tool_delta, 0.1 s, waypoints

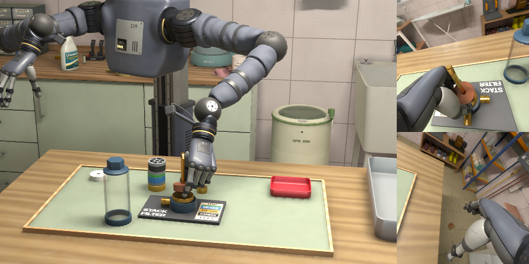R -509 452 1604, 0 100 0, -58 0 -81, 96, tips 15 -12 123, 21 106 124, 4 106 125, -13 107 122, -28 104 102. L -36 622 1349, -35 93 -9, -19 2 98, 21, tips 15 -20 124, 15 -69 125, 7 -43 70, -10 -41 62, -21 -39 57. Base. Camera 693, 0 33 95, 100 0 0

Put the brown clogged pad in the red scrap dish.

R500500501 L501500498501500498485t500497499i500503500m500500501r500501501l499500501 B501500500
